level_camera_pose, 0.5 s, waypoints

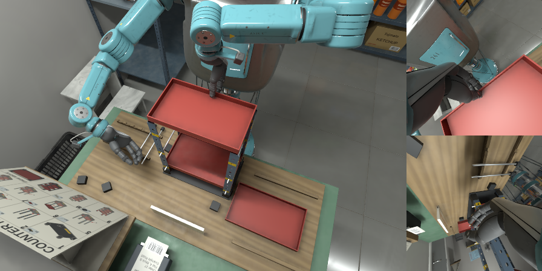R -244 761 349, 60 15 -78, 47 73 50, 16, tips 15 31 124, 24 62 125, 7 62 125. L 24 548 469, -15 91 -39, -34 -42 -84, 0, tips 16 -40 125, 26 -54 126, 6 -55 125. Base. Camera 1785, -1 86 51, 100 1 0
R439690337560515422547573550016t500500500i500500500m500500500 L506637367485591461466458416000t500500500i500500500m500500500 B500500500

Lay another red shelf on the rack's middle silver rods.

R439690338560515422547573550017t501500500i500499500m501501500 L506640367484590460466457416000t504474488i496512495m499511495 B500499500
